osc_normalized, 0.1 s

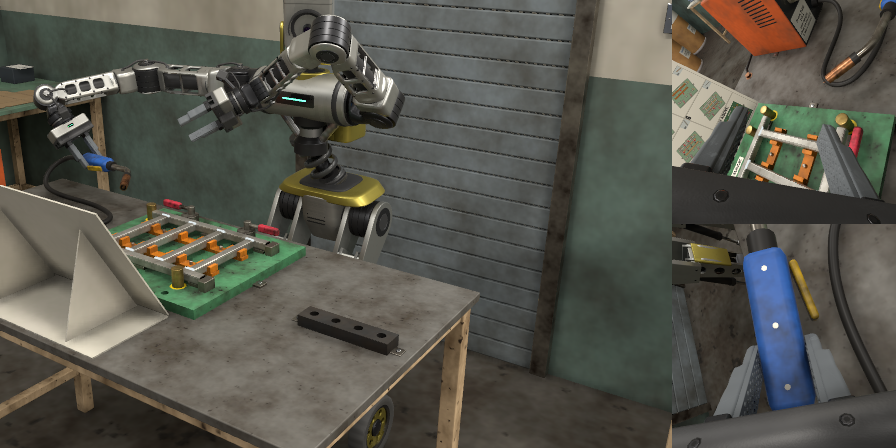R 311 -546 112, -16 58 -80, 95 -14 -29, 37. L 335 -157 263, 63 -63 -45, -68 -17 -71, 62. Base. Camera 1678 1086 726, -79 -49 -36, -53 85 2

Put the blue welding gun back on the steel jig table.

[0.013, -0.066, -0.060, -0.015, -0.084, 0.074, 0.51, 0.000, 0.000, 0.000, 0.000, 0.000, 0.000, -0.12, 0.000, 0.000, 0.000]
